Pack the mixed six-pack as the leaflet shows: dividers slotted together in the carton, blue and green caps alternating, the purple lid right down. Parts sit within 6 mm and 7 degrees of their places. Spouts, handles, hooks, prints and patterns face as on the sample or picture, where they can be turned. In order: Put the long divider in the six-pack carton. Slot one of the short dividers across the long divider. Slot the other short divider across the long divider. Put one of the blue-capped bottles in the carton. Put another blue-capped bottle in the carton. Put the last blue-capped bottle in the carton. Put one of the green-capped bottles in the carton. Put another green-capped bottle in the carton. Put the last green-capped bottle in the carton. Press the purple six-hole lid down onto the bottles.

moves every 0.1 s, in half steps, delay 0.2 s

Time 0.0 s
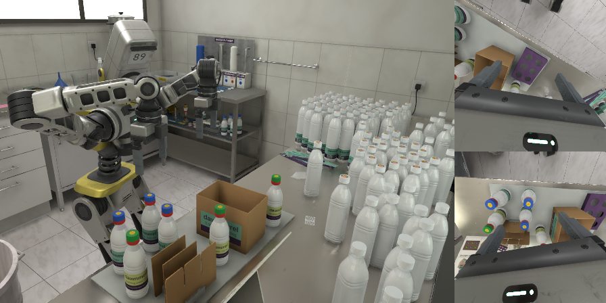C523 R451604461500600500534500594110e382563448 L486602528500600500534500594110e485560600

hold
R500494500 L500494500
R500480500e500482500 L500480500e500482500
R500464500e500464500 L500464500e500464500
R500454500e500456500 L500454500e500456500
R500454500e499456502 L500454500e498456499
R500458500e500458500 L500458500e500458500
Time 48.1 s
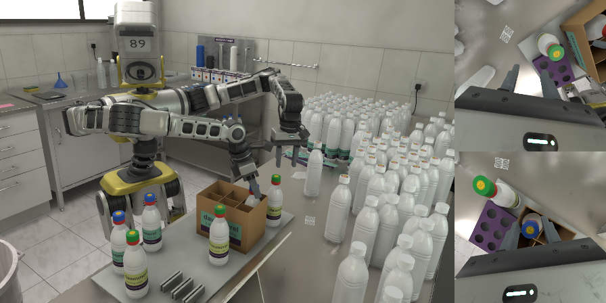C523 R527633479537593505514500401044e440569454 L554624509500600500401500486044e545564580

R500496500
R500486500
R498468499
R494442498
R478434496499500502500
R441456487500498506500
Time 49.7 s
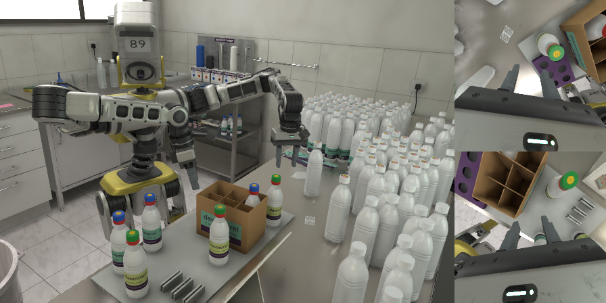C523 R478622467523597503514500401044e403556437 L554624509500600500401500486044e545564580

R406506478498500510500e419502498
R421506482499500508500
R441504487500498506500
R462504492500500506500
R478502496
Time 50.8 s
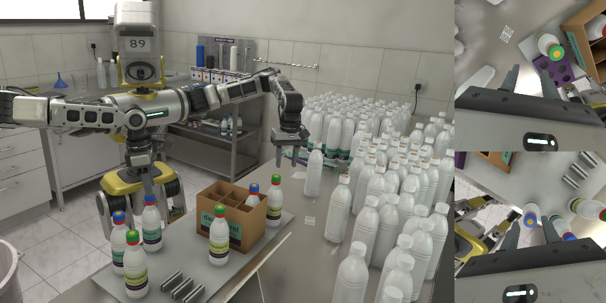C523 R449623461514599502514500401044e374559435 L554624509500600500401500486044e545564580

R500540500
R499546502
R499538502
R500526500
R500512500
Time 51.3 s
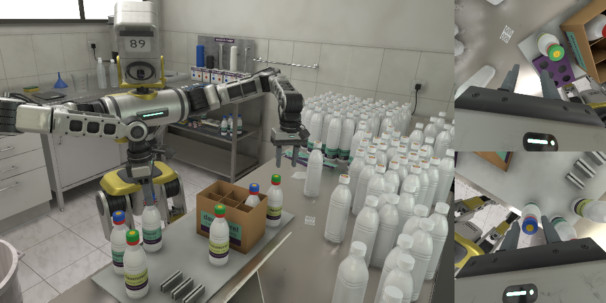C523 R449633461513599502514500401044e376562434 L554624509500600500401500486044e545564580

hold
hold
R500500500500500500460
R500500500500500500460
R500500500500500500462
hold
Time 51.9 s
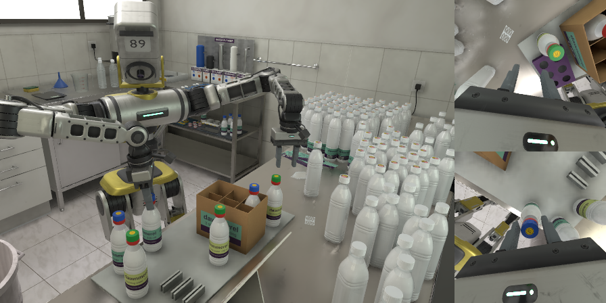C523 R449635461514599502514500401037e377564433 L554624509500600500401500486044e545564580

hold
hold
R500486500
R500470500
R503442499e489472511
R502416501e487462516
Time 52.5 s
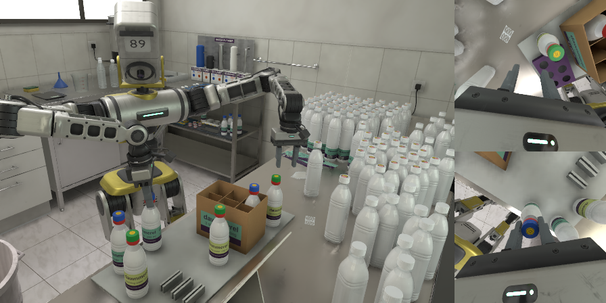C523 R449633461513599502514500401030e376564433 L554624509500600500401500486044e545564580

R505402504e491460518
R512398507e504462517
R528402517e523456518
R545412528e544452519
R562430539e567452522
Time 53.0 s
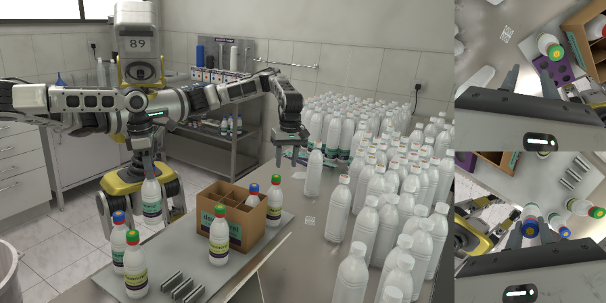C523 R451609462513599502514501401030e375554437 L554624509500600500401500486044e545564580

R573450548e581456523
R581470556e590464527
R585484557e594474533
R587494558e595482537
R587498558e593488541
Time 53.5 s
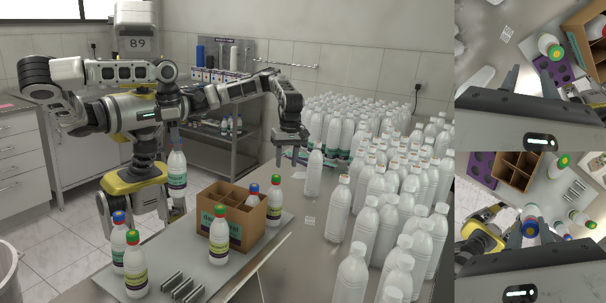C523 R470595475513599502514500401030e394542444 L554624509500600500401500486044e545564580

R585500557e590494544
R582500554e582500548
R568500546e569502544
R554498537
R536498523
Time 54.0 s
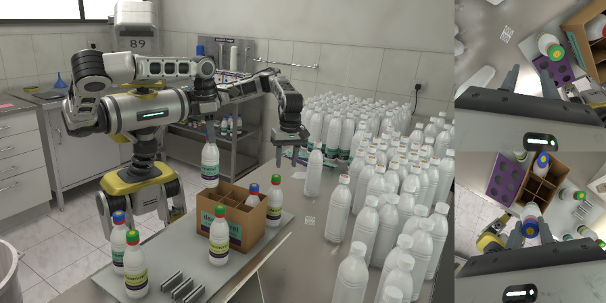C523 R493595490513599502514500401030e420539456 L554624509500600500401500486044e545564580

R521498513
R509498506
hold
hold
R500510500
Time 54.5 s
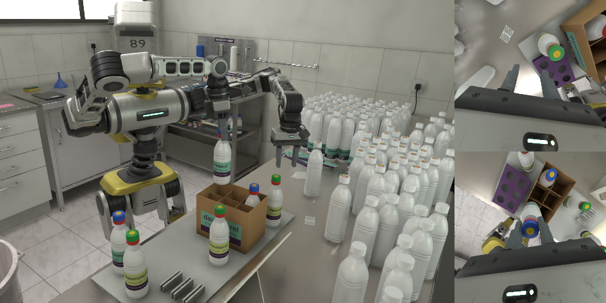C523 R501595495514599502514500401030e429540462 L554624509500600500401500486044e545564580

R500522500
R500534500
R499540497
R500544500
R500550500
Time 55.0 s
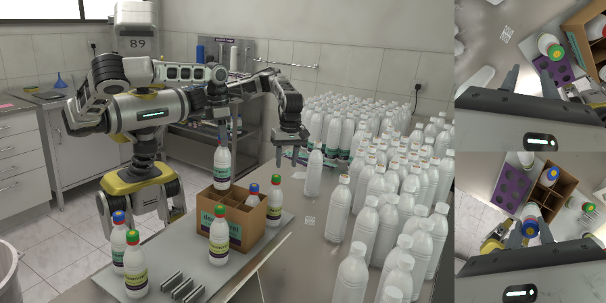C523 R501601495514599502514500401030e429542461 L554624509500600500401500486044e545564580

R500568500
R497582501
R498586499
R500578500e518526498
R499560502e514518501
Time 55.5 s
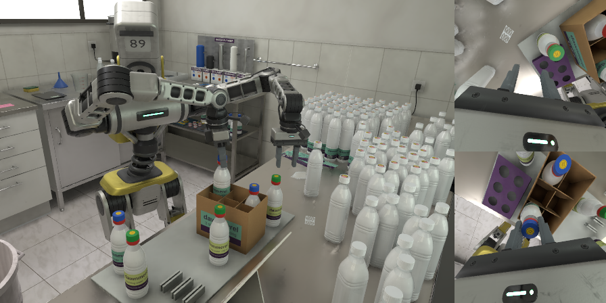C523 R501620495514599502514500401030e432548458 L554624509500600500401500486044e545564580

R500542500
R498528499
R498518499
hold
hold
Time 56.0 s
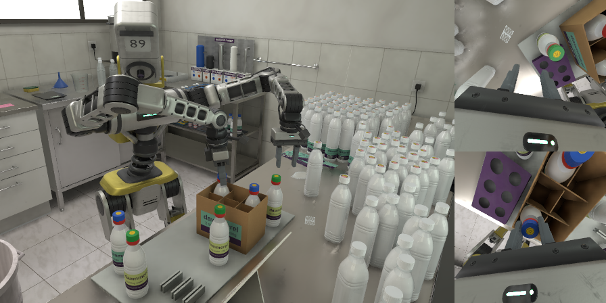C523 R501634495514599502514500401030e436554458 L554624509500600500401500486044e545564580

R500502500
hold
R500498500
hold
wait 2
R500500500500500500514
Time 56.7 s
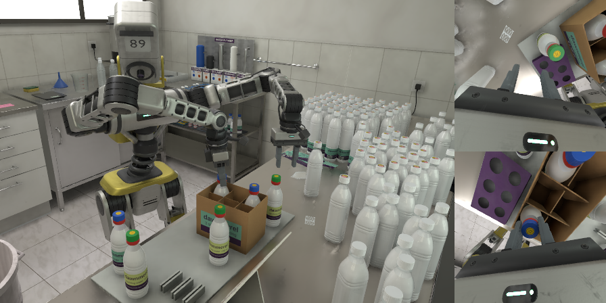C523 R501634495514599502514500401030e436554458 L554624509500600500401500486044e545564580

hold
hold
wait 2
R500492500
R498480499
R497454497
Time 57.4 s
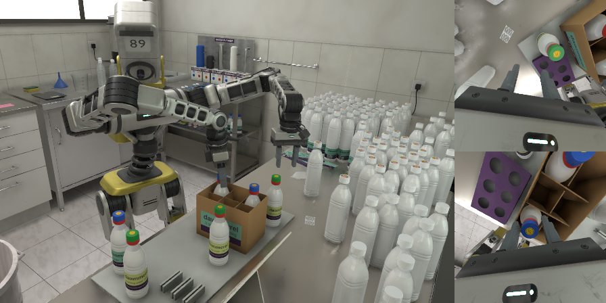C523 R501634495514599502514500401044e436554458 L554624509500600500401500486044e545564580

R493432495
R472442474501500498500
R443470449500500494500
R427492435500500494500
R424500431502500494500
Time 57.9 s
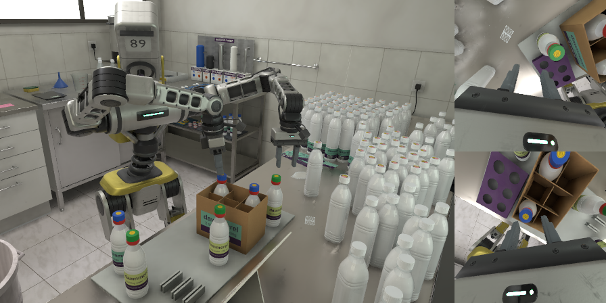C523 R496621491515599502514500401044e430549455 L554624509500600500401500486044e545564580

R426504432502498494500e401502452
R426504432500500494500
R424504431500500494500
R424504431500500494500
R426504432500500494500
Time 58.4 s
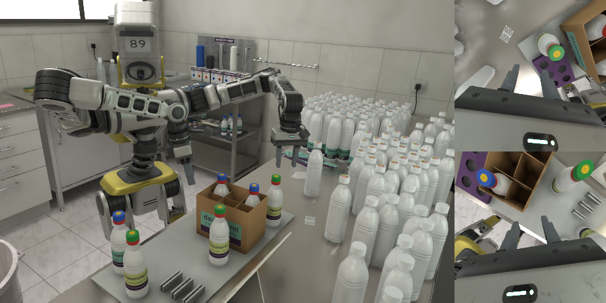C523 R475621472522597503514500401044e403548441 L554624509500600500401500486044e545564580

R426504432500500494500e390532489
R424504431500500494500e389538499
R424504431500500496500e392544507
R426504432500500496500e397548515
R429504435502500494500e409548522
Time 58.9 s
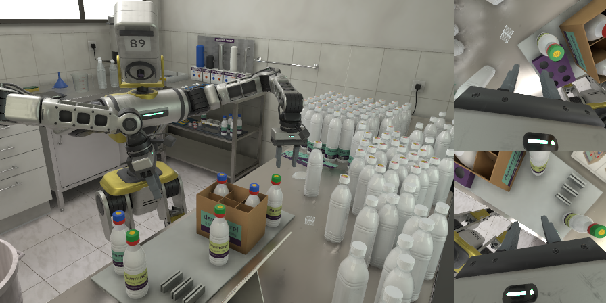C523 R454622453529596504515500401044e371557436 L554624509500600500401500486044e545564580

R438504445501500496500
R451502455500500496500
R468502468
R479502481
R491500490
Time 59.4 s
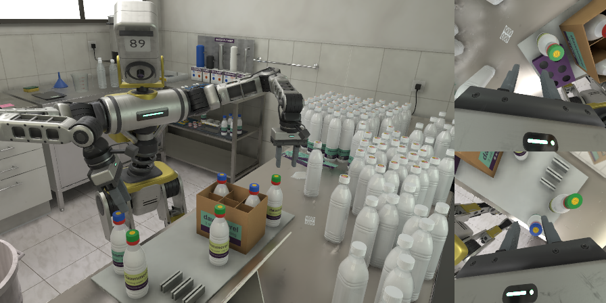C523 R437623438534594505515500401044e348570442 L554624509500600500401500486044e545564580

R497500497500502500500
hold
hold
R500512500
R500526500
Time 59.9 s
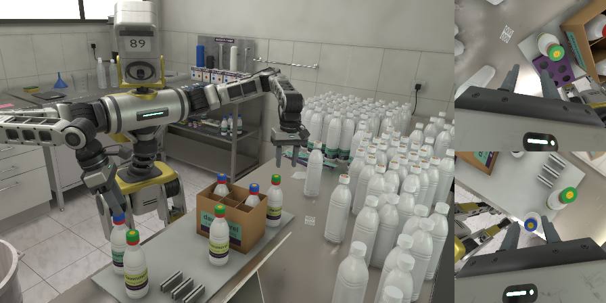C523 R435623436534594505514500401044e345572443 L554624509500600500401500486044e545564580

R499538502
R499544502
R499538502
R500524500
R500512500
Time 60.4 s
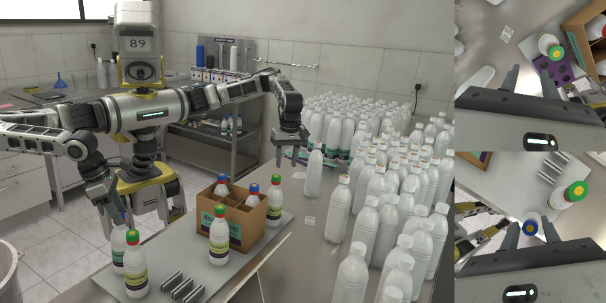C523 R435632436534594505514500401044e345574443 L554624509500600500401500486044e545564580

hold
hold
R500498500500500500460
R500498500500500500460
R500500500500500500470
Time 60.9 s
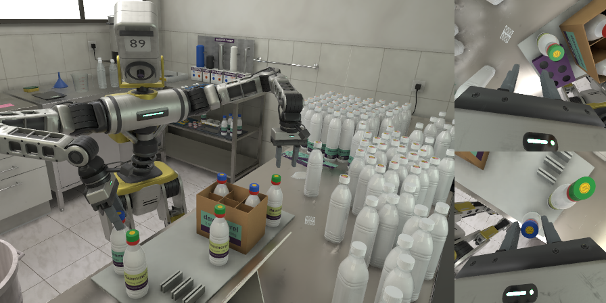C523 R435635437534594505514500401042e345575443 L554624509500600500401500486044e545564580

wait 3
R500488500
R500472500
R501444498
R502420501e500478504
R506406502e505466504
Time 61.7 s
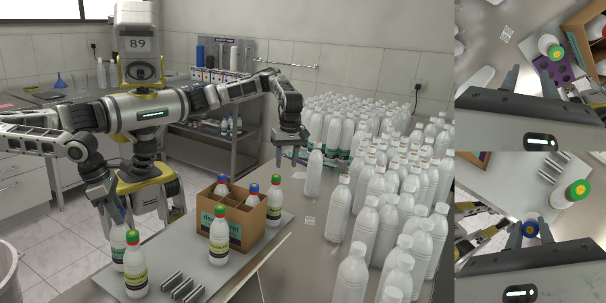C523 R435630437534594505514500401030e345575443 L554624509500600500401500486044e545564580

R510402506e513464501
R525404512e526458495
R539412520e539446494
R557426531
R573444539
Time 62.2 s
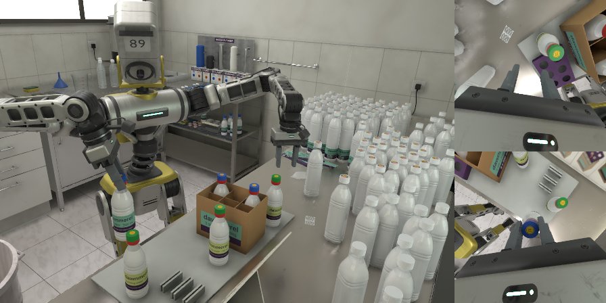C523 R439605439534594505514500401030e348566443 L554624509500600500401500486044e545564580

R582464543
R587480545e581450496
R589492548e586454500
R589496548e588462505
R589498548e591468508
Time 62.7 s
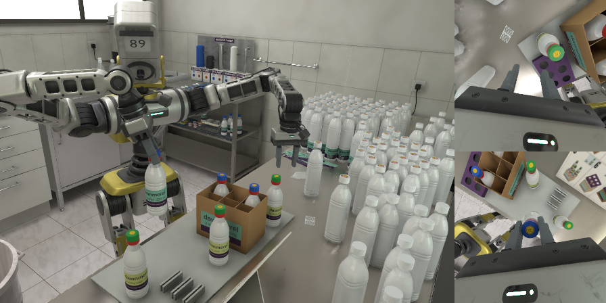C523 R460594450533594505514500401030e368551441 L554624509500600500401500486044e545564580

R589500546e592474513 L498500499
R589500546e593478520 L494500493
R589498548 L489500485
R585498546 L479498470
R580498542 L470498460
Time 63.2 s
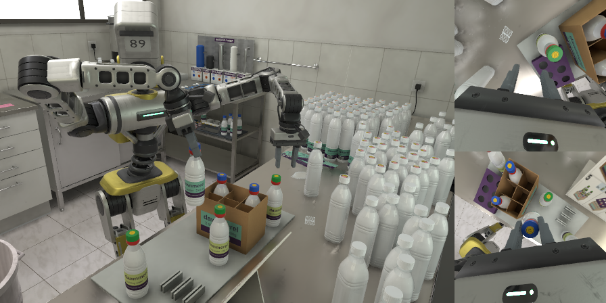C523 R485594463533594505514500401030e394542444 L553624508500600500401500486044e545564580

R568498535 L469498460
R554498528 L473500466
R536496518 L481500477
R522496511 L489498485
R509498506
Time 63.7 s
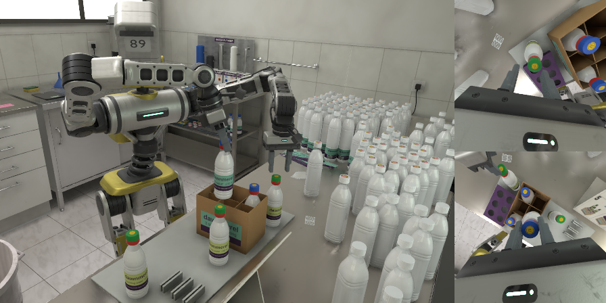C523 R504594473534594505514500401030e415541451 L546624498500600500401500486044e545562571

L498500499
hold
hold
R499510497 L500512500
R497522497 L500526500
R499532497 L500540500
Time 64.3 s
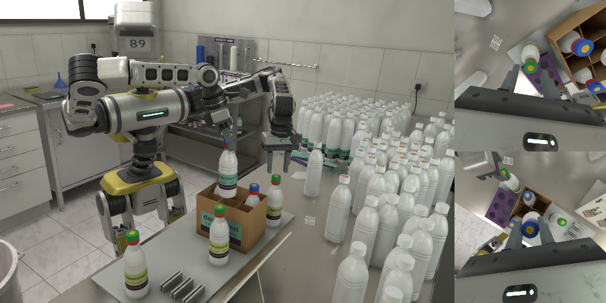C523 R506594474534594505514500401030e418541453 L545624497500600500401500486044e545561569

R501538498e504508495 L500546500
R500546500e504508495 L499538502
R497552501e507512494 L499524502
R497568501e510520491 L500512500
R500582500e516526491 L500504500498500499460
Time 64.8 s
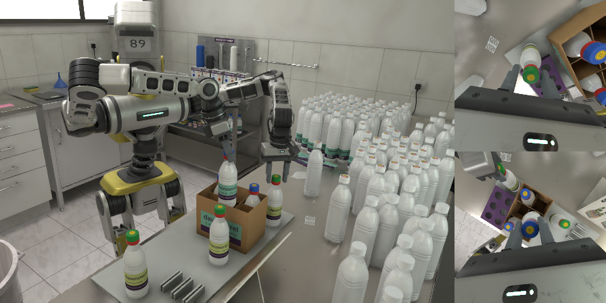C523 R506604474534594505514500401030e419544451 L545633497500600500401500486044e546565568

R500586500 L500500500500500500460
R499578502 L500498500500500500460
R497562501
R498542499
R500528500
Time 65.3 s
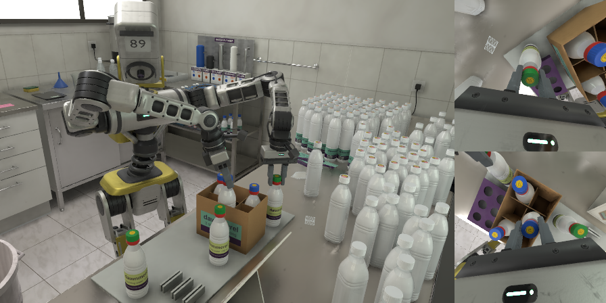C523 R506626474534594505514500401030e423551449 L545635497500600500401500486030e546566568

R500518500
R498508499
hold
hold
hold
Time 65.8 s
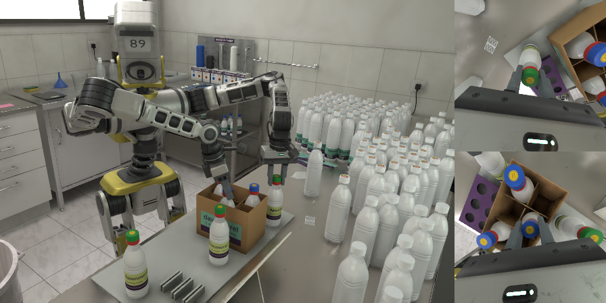C523 R506633474534594505514500401030e425554448 L545635497500600500401500486030e546566568

hold
hold
hold
L500496500
hold
hold
hold
R500498500
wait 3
R500500500501500498513 L500484500
R500498500 L500468500
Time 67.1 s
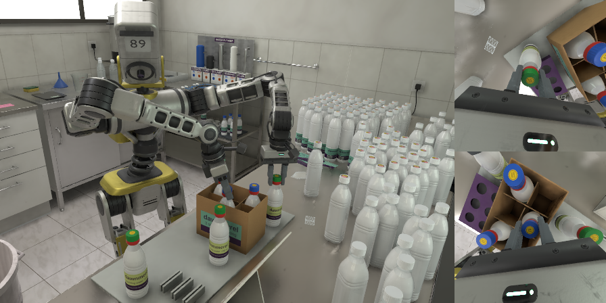C523 R506633474534594505514500401030e425554448 L545635497500600500401500486030e546566568

R497490501500500500500 L501444498
R497474501 L500420500
R495448496 L498402499
R488430487499500502500 L498396499
R463448464 L498394499e484460498
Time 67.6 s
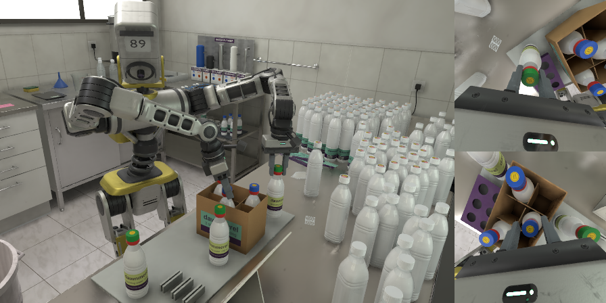C523 R506631474534594505514500401043e424553448 L545623497500600500401500486030e545562569

R440478440499500502500 L498394499e481456495
R427498424500500504500 L491396496e478458489
R425504423 L478400491
R425504423499500504500 L454418486
R425504423499500504500 L429438478
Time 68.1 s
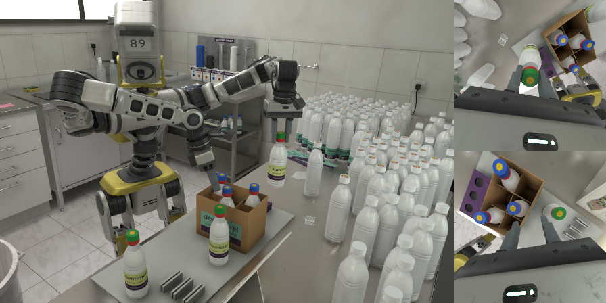C523 R494620462532595505514500401043e409550442 L544594497500600500401500486030e540551568

R424506425e423516483 L412462472
R425508423500500504500e425516488 L405486469
R427506424e430520492 L412516472
R426506426499500504500 L425538477
R428504426499500504500 L452552485
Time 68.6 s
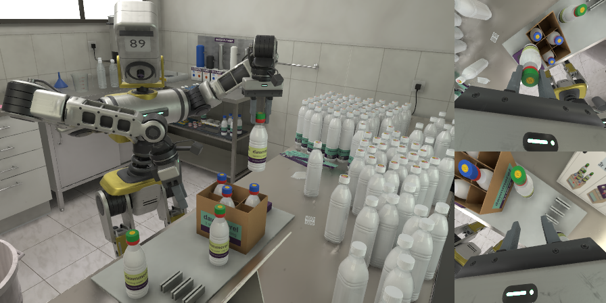C523 R473622440530595505514500401043e386555436 L525580491500600500401500486030e534542560

R430504427499500504500 L477554493
R441506438499500504500 L494542498e505508498
R453504451499500504500 L500524500e502502501
R468502468 L499508502
R481500482
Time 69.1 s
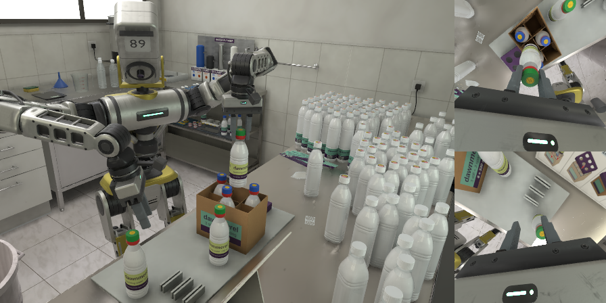C523 R454623421527596504515500401043e370561435 L513593487500600500401500486030e534544556

R492500493 L500498500
R499500497
R500500500 L500498500
hold
hold
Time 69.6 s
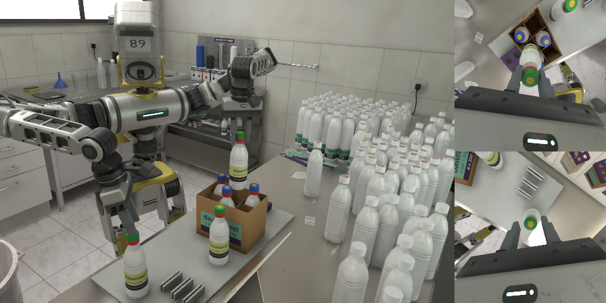C523 R449624416526596504515500401043e366563436 L513594487500600500401500486030e534544556

hold
L500500500
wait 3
R500512500 L499510502
R500526500 L499522502
R499540502501502503500 L501532503
R499546502e506508496 L499540502
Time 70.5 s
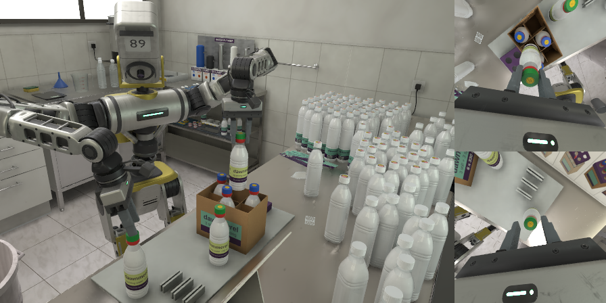C523 R449624416526596504515500401043e366563436 L513596487500600500401500486030e534544556

R499538502e503506497 L500546500
R500522500e501504498 L500550500
R500512500 L500566500
R500504500500500500460 L500582500
R500500500500500500460 L499586502
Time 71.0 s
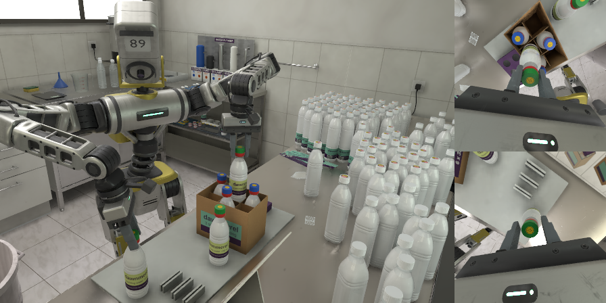C523 R449634416525597504514500401043e368566434 L513608487500600500401500486030e537548555

R500498500500500500470 L499580502e508526486
L500562500e505520487
L500542500e504516489
L499528502e503510493
L499518502e500506494
